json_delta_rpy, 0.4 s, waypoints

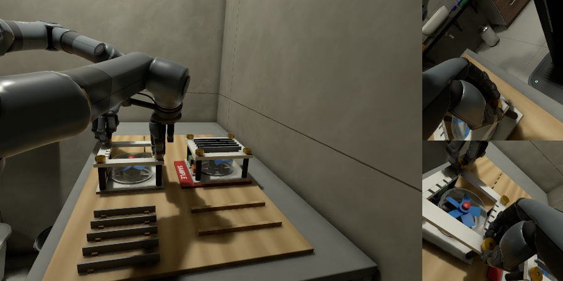R 534 44 936, 0 0 -100, 0 100 0, 20, tips 17 27 124, 25 64 125, 6 62 125, -13 40 67. L 387 186 936, 0 0 -100, 34 94 0, 16, tips 17 -30 123, 25 -61 124, 6 -64 125, -14 -43 56. Base. Camera 500 -567 1171, 26 92 -31, 97 -25 7

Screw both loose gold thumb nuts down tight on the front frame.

{"right": {"position": {"x": 0.4, "y": -0.3, "z": -1.3}, "rotation": {"roll": -0.3, "pitch": -0.4, "yaw": -18.3}, "grip": 0.02, "thumb": {"thumb_x": 1.2, "thumb_y": 11.7, "thumb_z": -3.1}, "index": {"index_x": -0.1, "index_y": -6.9, "index_z": -2.1}, "middle": {"middle_x": 0.0, "middle_y": -3.0, "middle_z": -2.0}, "ring": {"ring_x": 0.0, "ring_y": 0.0, "ring_z": -4.0}}, "left": {"position": {"x": 1.6, "y": 0.0, "z": -0.3}, "rotation": {"roll": 0.0, "pitch": 0.0, "yaw": -18.3}, "grip": 0.01, "thumb": {"thumb_x": 1.0, "thumb_y": -12.9, "thumb_z": -3.8}, "index": {"index_x": -1.0, "index_y": 7.0, "index_z": -2.4}, "middle": {"middle_x": 0.0, "middle_y": 8.0, "middle_z": -3.0}, "ring": {"ring_x": 0.2, "ring_y": -0.1, "ring_z": 0.0}}}
